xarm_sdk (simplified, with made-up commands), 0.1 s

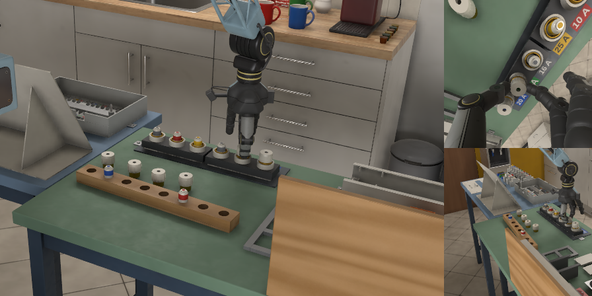R 874 -128 74, 3 2 -100, 83 55 4, 27, tips 0 -26 175, 30 97 175, 0 25 178, -30 97 176. Camera -409 -792 742, 79 45 -43, 51 -86 5
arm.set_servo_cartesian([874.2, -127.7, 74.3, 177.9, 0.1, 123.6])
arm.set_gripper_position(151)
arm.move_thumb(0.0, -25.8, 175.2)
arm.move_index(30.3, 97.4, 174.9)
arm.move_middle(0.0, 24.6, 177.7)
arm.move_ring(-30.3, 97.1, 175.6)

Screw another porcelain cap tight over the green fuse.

arm.set_servo_cartesian([874.0, -127.1, 75.3, 177.9, 0.1, 98.3])
arm.set_gripper_position(67)
arm.move_thumb(0.0, -10.1, 169.5)
arm.move_index(30.3, 95.3, 175.8)
arm.move_middle(0.0, 0.6, 168.7)
arm.move_ring(-30.3, 96.1, 175.6)
